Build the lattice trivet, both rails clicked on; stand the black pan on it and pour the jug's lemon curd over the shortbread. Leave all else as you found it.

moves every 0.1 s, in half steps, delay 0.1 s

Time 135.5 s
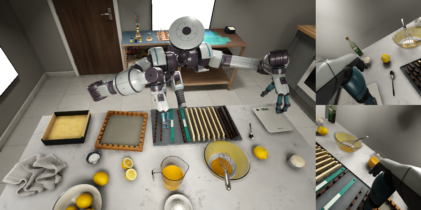C544 R507692421500600501523501403119t521486652i530630654m506630655e401688476 L666677437501600500477500597119t522514652i530370654m506370654e710684545

hold
R500496500 L500494500
R499484502e506498497 L500484500e495504488
R499470502e509490496 L499470502e490502481
R500458500e508478498 L499458502e487490481
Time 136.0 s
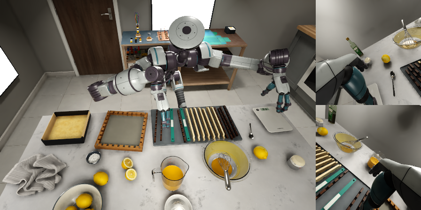C544 R507689421500600501523501403119t521486652i530630654m506630655e402687476 L666674437500600500477500597119t522514652i530370654m506370654e709684544

R500450500e509470496 L499448502498500499500e487480481
R500440500e512464495 L500440500e486474476
R500444500e509462496 L500444500e488470480
R500456500e504464500 L500456500e491470488
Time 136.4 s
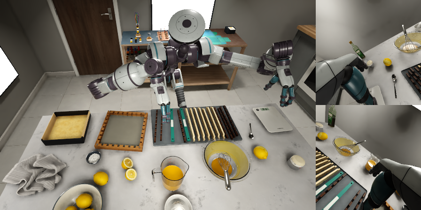C544 R507678421500600501523501403119t521486652i530630654m506630655e404681475 L666663437501600499477501597119t522514652i530370654m506370654e707681540

R502460501e503464502 L500460500e491470491
R502454501498500499500e503462502 L500454500e490468490
R500452500e503460502 L500452500e491466488
R498460499e503464502 L500460500e492468493
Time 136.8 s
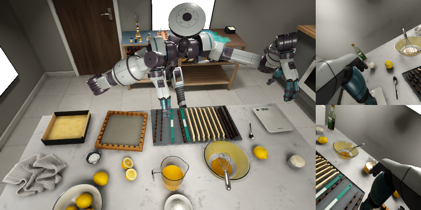C544 R507668421501600500523500403119t521486652i530630654m506630655e405673475 L666653437501600499477501597119t522514652i530370654m506370654e705674537

R500462500e503464502 L500462500e492470493
R500460500e503462502 L501462498e491470492
R501458498e503460502 L501460498e490470490
R501466498e503464502 L501466498e489476491
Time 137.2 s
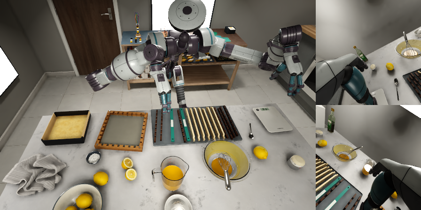C544 R507659421501600500523500403119t521486652i530630654m506630655e406665475 L666644437501600499477501597119t522514652i530370654m506370654e703668536

R500478500502500501500e501470507 L499478497e490482494
R500492500 Le491496495
R501502498 L500502500503500499500
hold
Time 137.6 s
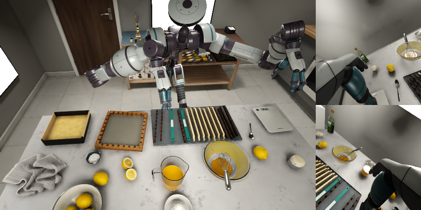C544 R507656421500600501523501403119t521486652i530630654m506630655e406659476 L666641437501600500477500597119t522514652i530370654m506370654e701664535

L501496498500500500500
L500496500
hold
B499497499
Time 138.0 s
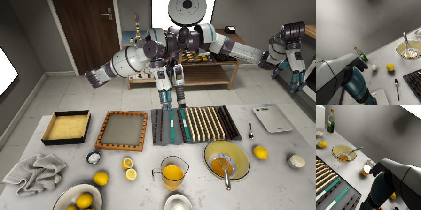C544 R507656421500600501523501403119t521486652i530630654m506630655e406659476 L666641436501600500477500597119t522514652i530370654m506370654e701665534

B496492496
B492486493
B488479489
B486473486
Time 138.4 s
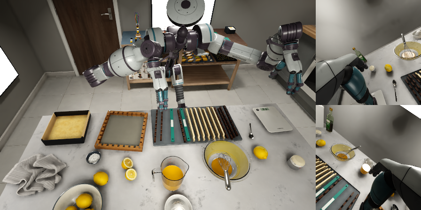C544 R501656422500600501522501402119t521486652i530630654m506630655e402659478 L660641436500600501478499598119t522514652i530370654m506370654e697665533

B484469484
B482467484
B481466483
B481466483
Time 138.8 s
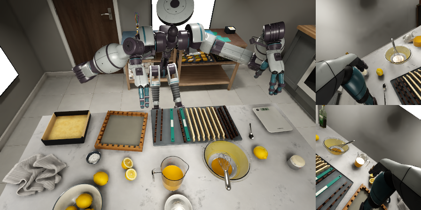C544 R477656428500600501517501401119t521486652i530630654m506630655e383659488 L637641434501600501483500598119t522514652i530370654m506370654e680665530

B482467483
B483469484
B485473486
B488478489
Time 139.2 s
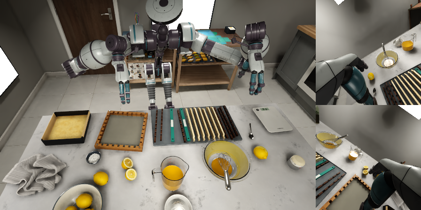C544 R454656436500600501512501401119t521486652i530630654m506630655e362659501 L613641434501600500488500599119t522514652i530370654m506370654e661665527

B491484492
B495491495
hold
hold
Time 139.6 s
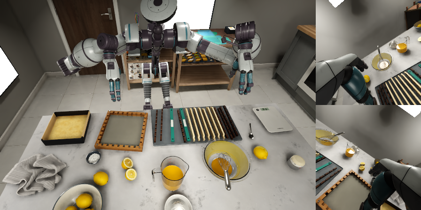C544 R444656440501600501510501401119t521486652i530630654m506630655e352659508 L603640435501600500490500599119t522514652i530370654m506370654e652664526

R498500499 L499510497500498500500t500499500i500501500m500501500e504496505 B500500500
R485500503 L489514499500496500500t500496501i500504501m500504500e507492508
R466500508 L478518502500492500500t500493501i500507501m500508500e512488516
R450498511 L471522502500490500500t500491501i500509501m500510500e512484516
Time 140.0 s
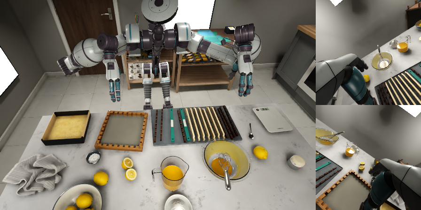C544 R443656440500600501510501401119t521486652i530630654m506630655e351659509 L603643434501600500488500599118t522511653i530373654m506373654e652664527

R437500515 L468536500500488500500t500490500i500510500m500510500e509488512
R425500515 L464544498499484502500t500490500i500510500m500510500e503500504
R415496517 L455546498499480502500t499490500i500509500m500510500e495504493
R411490516 L448546498500478500500t500490500i500510500m500511500e493494487
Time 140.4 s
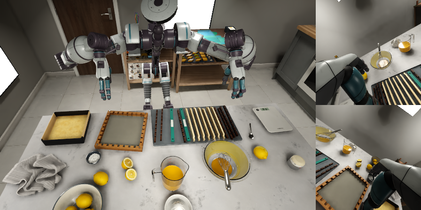C544 R428656443500600501510501401119t521486652i530630654m506630655e342657522 L595651434500600500477500597091t522498653i530387655m506386654e654662529

R407476519 L442548497500476500500t500489500i500510500m500511500e490488481
R409466520499500502500 L442548497500476500500t500489500i500510500m500511500e488480477
R414454518 L442548497500476500500t500489500i500510500m500511500e489472478
R422450516 L444548498500476500500t500490500i500511500m500511500e485466473
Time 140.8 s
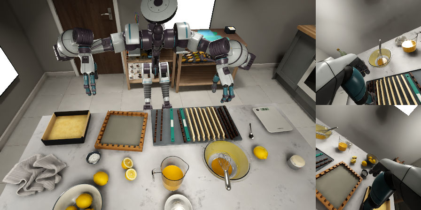C544 R409650447500600500510500401119t521486652i530630654m506630655e334651540 L583661433501600500460500592065t521485653i530400655m506400654e652659525

R433450513 L444548498500476500500t500491500i500511500m500511500e481466469
R447458509 L442548497500476500500t500491500i500511500m500511500e477466464
R462470506 L442548497500476500500t500491500i500511500m500511500e471464461
R477482503 L443550495500476500500t500490500i500511500m500511500e468462459
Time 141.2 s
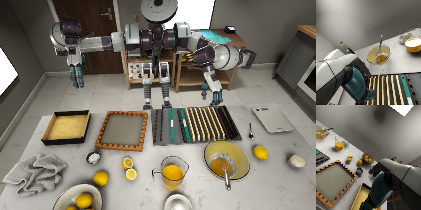C544 R396640450500600500510500401119t521486652i530630654m506630655e331647549 L571671433501600500444501583039t521473653i530414655m506414655e648652519

R490490501 L443548495500476500500t500490500i500507500m500505500e464458457
L444548498500474500500t500491500i500505500m500505500e461458455
L444548498500474500500t500494498i500507498m500504499e454462451
L442548497500476500500t500501500i500502500m500501500e448462450
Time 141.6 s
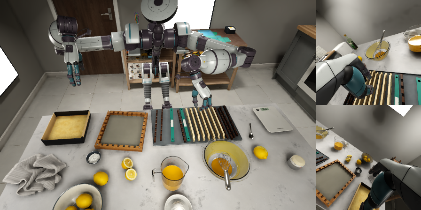C544 R394638450500600500510500401119t521486652i530630654m506630655e330646551 L559682433501600499430501571018t522462653i530424655m506423655e640644510

L440546496500476500500t500499500m500501500e445460451
L442544497500476500500t500495499i500503499m500502499e436454450
L443550500500476500500t500500501i500499500m499500500e435460452
L442548497500476500500t499500500i500500499m499500500e426456452
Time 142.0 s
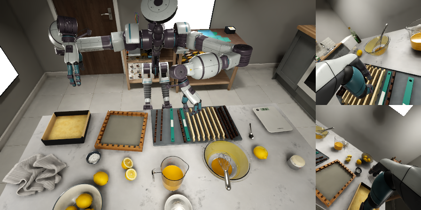C544 R394638450500600500510500401119t521486652i530630654m506630655e330646550 L546692432502600499418502557012t522458652i530427654m506426654e628635499

Re500504500 L442550497501476498500t500501501i500497501m500499501e424460451
L442542497498474499500e418458454
L443546500500474500500e417462460
L440532496500476500500e410452463
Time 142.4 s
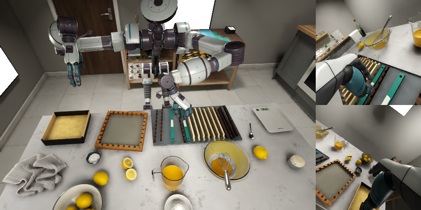C544 R394639450500600500510501401119t521486652i530630654m506630655e330646550 L534703432502600499409503541015t521460653i530424655m506424655e612627489

L442532497501476498500e408456467
L444528498501476498500e410460472
L444520498500476500500e417472476
L445516496500476500500e418478479
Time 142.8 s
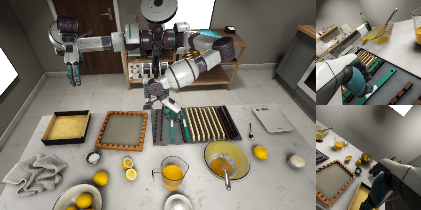C544 R394638450500600500510500401119t521486652i530630654m506630655e330646550 L521709431503600499403503524015t521459653i530424655m506424655e592618482

L451522498500480500500e430494481
L460528498500484500500e445510483
L469528499500486500500
L474522497500488500500
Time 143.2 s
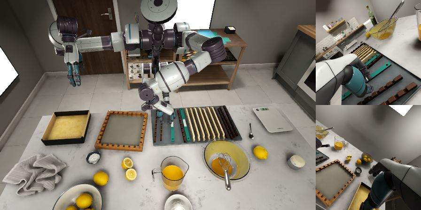C544 R394638450500600500510500401119t521486652i530630654m506630655e330646550 L511714431503600499401503509015t521460653i530424655m506424655e577616478

L481520501500492500500
L487514499500494500500
L493508501
hold
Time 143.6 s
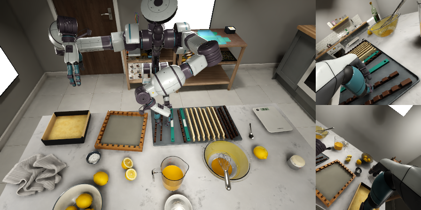C544 R394638450500600500510500401119t521486652i530630654m506630655e330646550 L508718431504600500400504503015t521459653i530424655m506424655e572620476

hold
hold
L496498507500502500500
L494496515
L491494520500504500500
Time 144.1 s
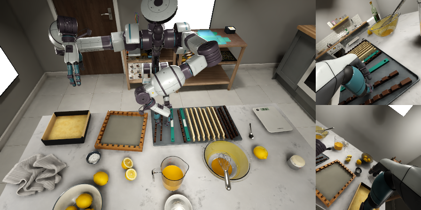C544 R394638450500600500510500401119t521486652i530630654m506630655e330646550 L508718431503600500400503503015t521459653i530424655m506424655e572621476

L492496518
L496504511
L500512504
L500518500
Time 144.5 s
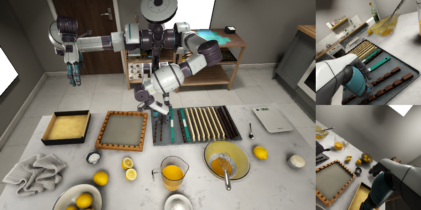C544 R394638450500600500510500401119t521486652i530630654m506630655e330646550 L506718435503600500400503505015t521459653i530424655m506424655e572620476

L500518500
L500516500
L500512500
hold
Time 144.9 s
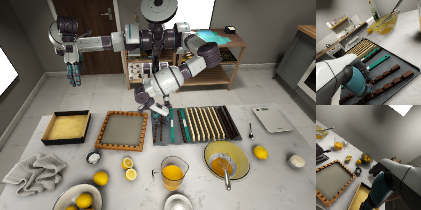C544 R394638450500600500510500401119t521486652i530630654m506630655e330646550 L506721435503600500400503505015t521459653i530424655m506424655e572622475

L500502500
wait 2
L500502500t500496500i500505500m500504500
L500504500t500494500i500506500m500506500
Lt500497499i500503499m500501499
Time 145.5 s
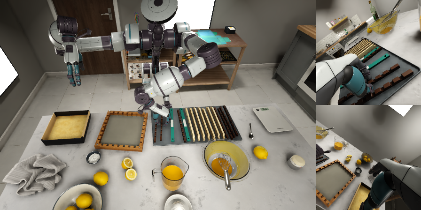C544 R394638450500600500510500401119t521486652i530630654m506630655e330646550 L506722435503600500400503505013t522459653i530425655m506425655e571623475

L500500500t500493498i500504498m500502499
L500492500t501489497i500506498m500503499
L500478500t501488497i500508498m500505499e500480504
L497460501499502502500m500504498
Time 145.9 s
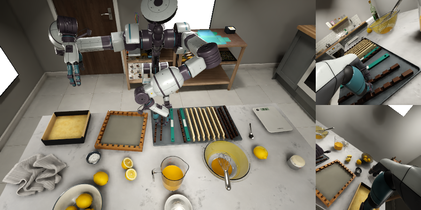C544 R394639450500600500510500401119t521486652i530630654m506630655e330646550 L506722435503600500400503505006t521455653i530429654m506428655e571623475

L495448502500504500500i500508497m500505498
L489458503500508500500m501504498
L479476504500516500500t501490497i500507498
L467490506500524500500i499506498
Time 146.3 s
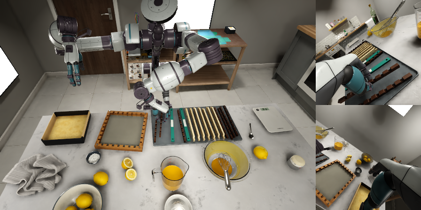C544 R394638450500600500510500401119t521486652i530630654m506630655e330646550 L505713435503600499400503509005t521455653i530429654m506429654e572617477

L458498506500530500500e477484501
L451500509500536500500t501491497m500503499
L450500511500538500500
L450500511500538500500
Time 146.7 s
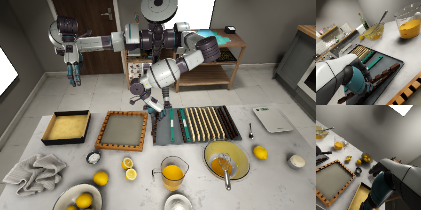C544 R394639450500600500510500401119t521486652i530630654m506630655e330646550 L496712437503600499405503530006t522455653i529429655m506429654e567614477

L451500509502538501500
L449498508502538501500t501490497m500504498
L450500511500538500500e478488502
L450500511500538500500e476486502
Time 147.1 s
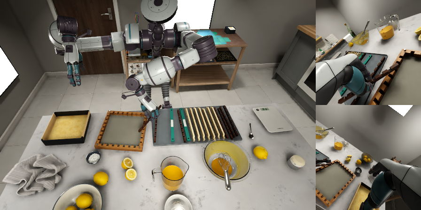C544 R394638450500600500510500401119t521486652i530630654m506630655e330646550 L485712439503600500417503555006t522455653i529429655m506429655e563613477

L450500511500538500500t501489497i500507498e483490502
L448500510499538502500e486494501
L449500508501536503500e488496500
L451500509502536501500e488496500
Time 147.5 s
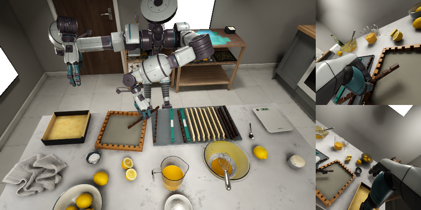C544 R394638450500600500510500401119t521486652i530630654m506630655e330646550 L474712441504600498436504577005t522455653i529429655m506429654e558611477

L450500511500538500500e488496500
L450500511499538502500t501490497m500503499e488498500
L449498508499538502500t501491497i500506498e490496501
L448500510500538500500e491500500
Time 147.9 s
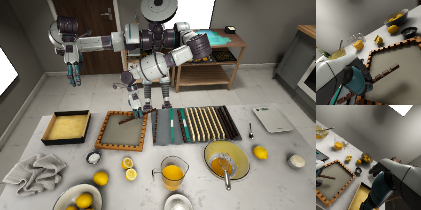C544 R394638450500600500510500401119t521486652i530630654m506630655e330646550 L464712443504600498459503591005t522455653i529429655m506429654e555610477

L450500511500538500500e491500500
L451498509500538500500e493498501
L453500510501536503500e493500501
L458504509501532503500e499508497
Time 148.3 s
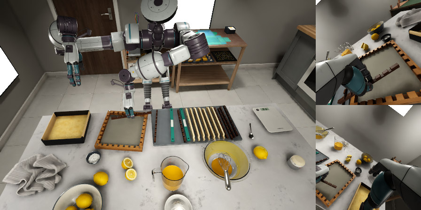C544 R394638450500600500510500401119t521486652i530630654m506630655e330646550 L453712445504600497487503599006t522455653i530429655m506429655e552610477

L465506505499526502500t501490497e505526491
L475510504500518500500e510542487
L485510503502510501500e509540489
L495506502501506503500
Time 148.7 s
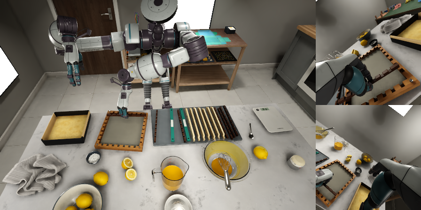C544 R394638450500600500510500401119t521486652i530630654m506630655e330646550 L445713447504600497506503600006t522455653i530429655m506429655e552614476

L500502500499502502500
hold
hold
L502502505499500497500
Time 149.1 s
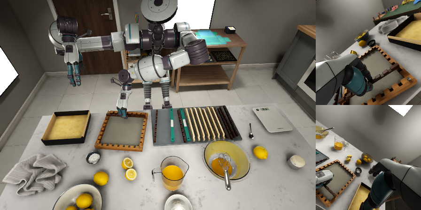C544 R394638450500600500510500401119t521486652i530630654m506630655e330646550 L444714447503600497509503600006t522455653i530429655m506429655e553617475

L503502511
L501504510499500497500
L500506504
L500510500
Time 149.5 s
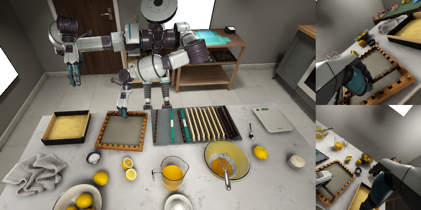C544 R394638450500600500510500401119t521486652i530630654m506630655e330646550 L445714448504600496509504600006t522455653i530429655m506429655e552617475

L500512500
L497510501e500518496
L494508499e504528493
L496510500501500503500e511532492
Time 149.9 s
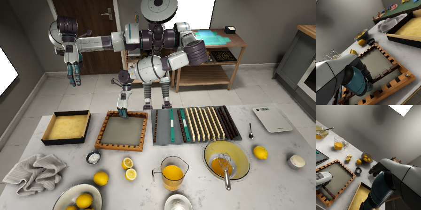C544 R394638450500600500510500401119t521486652i530630654m506630655e330646550 L444716449505600496509504600006t522455653i530429655m506429655e552619475

L502514501502500505500e518534492
L503518502500500504500e515532494
L503516499500500504500e511518497
L501510498e505510498
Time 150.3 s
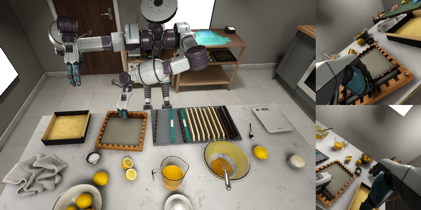C544 R394639450500600500510500401119t521486652i530630654m506630655e330646550 L444719449502600496509503600006t522455653i530429655m506429655e555626473

hold
hold
L500500500
Lt500493498i500505498m500503499
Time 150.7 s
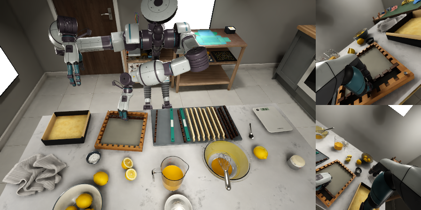C544 R394638450500600500510500401119t521486652i530630654m506630655e330646550 L444721449501600496509503600006t522455653i530429655m506429655e556627473

Lt500498499i500502499m500501499
Lt500501500i500499500m500499500
hold
Li500499500m500499500
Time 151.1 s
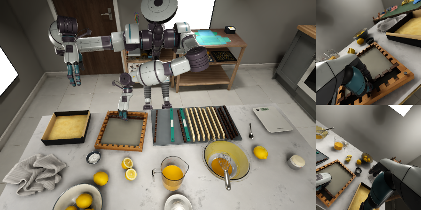C544 R394638450500600500510500401119t521486652i530630654m506630655e330646550 L444721449501600496509503600008t521456653i530428655m506428655e556627473

Lt500501500i500499500m500499500
Lt500503500i500497500m500497500
Lt500503500m500497500
Lt500504500
hold
L499498502
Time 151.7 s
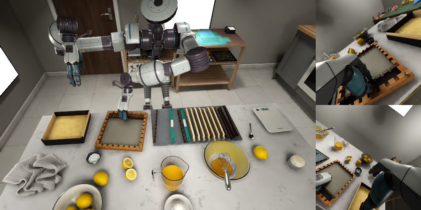C544 R394638450500600500510500401119t521486652i530630654m506630655e330646550 L444721448501600496509503600013t521458653i530425655m506424655e556627473

L499490502t500503500
L500478500
L503460499
L504448500498502499500t500499501e509466508
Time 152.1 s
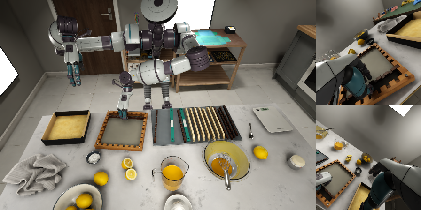C544 R394638450500600500510500401119t521486652i530630654m506630655e330646550 L444717449501600497509503600016t521461653i530425655m506424655e556626473

L509452500498508499500e518468508
L514466499500514500500e535474508
L527484497500520500500t500499500
L534496496499526502500
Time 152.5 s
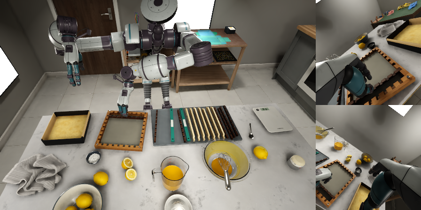C544 R394638450500600500510500401119t521486652i530630654m506630655e330646550 L446708449501600496516504599015t521460654i530425655m506424655e560620475

L540502497501532503500
L543500497501536503500e579500515
L546498496499538502500
L544498495499536502500
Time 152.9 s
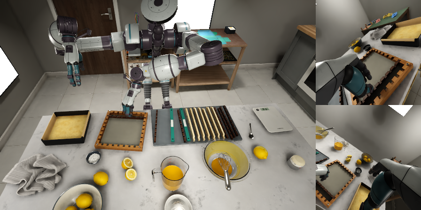C544 R394638450500600500510500401119t521486652i530630654m506630655e330646550 L455708448499600495539505592015t521460654i530425655m506424655e575620477

L543500497501536503500
L544500495501536503500e571500524
L546502496502538501500e568492527
L546500496502538501500e560490527
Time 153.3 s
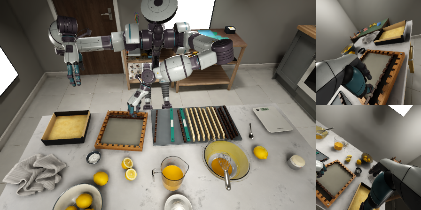C544 R394638450500600500510500401119t521486652i530630654m506630655e330646550 L465708447497600495562506578015t521460654i530425655m506424655e591620481

L543500497501536503500e552488527
L543498497501536503500
L544500495501536503500
L545498493501536503500
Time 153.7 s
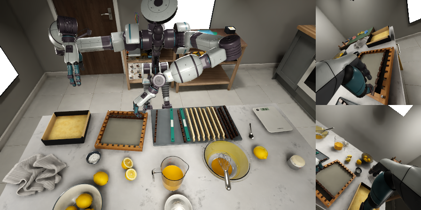C544 R394638450500600500510500401119t521486652i530630654m506630655e330646550 L474709446496600496581506558015t521460654i530425655m506424655e603617487

L545500493500536500500
L542498494500536500500e539516517
L542500494502536501500e542540515
Re499500502 L545500493501536503500e548564513
